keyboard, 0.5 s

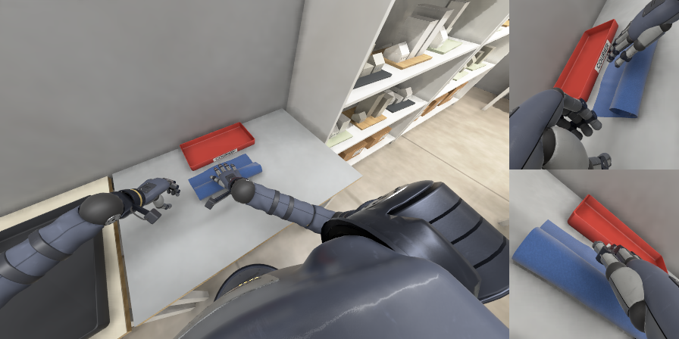R -111 617 352, -8 99 13, -48 -16 86, 29, tips 56 104 75, 27 143 97, 4 153 102, -18 145 97, -40 123 85. L -288 539 265, 3 99 10, -27 10 -96, 30, tips 15 -24 124, 21 -70 126, 4 -69 125, -12 -70 122, -28 -72 109. Base. Head -29 54. Camera 652, 0 81 59, 100 0 0

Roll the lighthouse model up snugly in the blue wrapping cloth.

R> d11 r7 s19 k1 thumb 0 0 -1
